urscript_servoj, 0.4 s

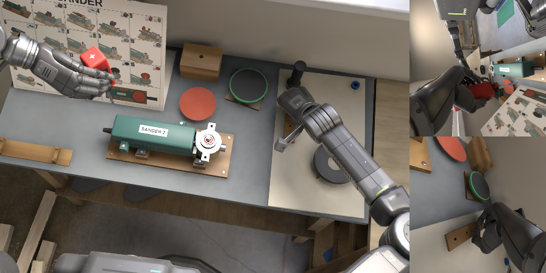R joints 84 49 -93 87 69 -41 -1, 604 -247 17, 17 -19 -97, 75 67 0, 0, tips 18 35 106, 19 54 108, 6 44 69, -10 40 62, -21 40 56. L joints 105 60 -84 89 143 -75 -121, 496 207 283, 53 -49 -69, 69 72 2, 35, tips 16 -22 124, 21 -72 125, 3 -72 125, -12 -71 121, -27 -88 110. Torso joints 257. Base. Camera 72 -94 1143, 36 5 -93, 16 -99 0
servoj([1.4618, 0.8584, -1.6281, 1.5124, 1.2003, -0.7141, -0.0095]) # right
rq_move(255) # right
set_thumb([0.018, 0.035, 0.106]) # right
set_index([0.019, 0.054, 0.108]) # right
set_middle([0.006, 0.044, 0.069]) # right
set_ring([-0.010, 0.040, 0.062]) # right
set_little([-0.021, 0.040, 0.056]) # right
servoj([1.8308, 1.0532, -1.4728, 1.5541, 2.4958, -1.3090, -2.1137]) # left
rq_move(161) # left
set_thumb([0.016, -0.022, 0.124]) # left
set_index([0.021, -0.072, 0.125]) # left
set_middle([0.003, -0.072, 0.125]) # left
set_ring([-0.012, -0.071, 0.121]) # left
set_little([-0.027, -0.088, 0.110]) # left
set_torso([0.257])
set_base([0.000, 0.000, 0.0000])

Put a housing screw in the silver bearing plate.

servoj([1.4806, 0.8656, -1.6187, 1.5268, 1.2133, -0.7390, -0.0130]) # right
rq_move(254) # right
set_thumb([0.018, 0.038, 0.105]) # right
set_index([0.019, 0.052, 0.107]) # right
set_ring([-0.010, 0.041, 0.061]) # right
set_little([-0.020, 0.040, 0.056]) # right
servoj([1.8320, 1.0544, -1.4720, 1.5554, 2.4963, -1.3091, -2.1131]) # left
rq_move(200) # left
set_thumb([0.017, -0.064, 0.107]) # left
set_index([0.020, -0.048, 0.118]) # left
set_middle([0.004, -0.060, 0.121]) # left
set_ring([-0.012, -0.066, 0.120]) # left
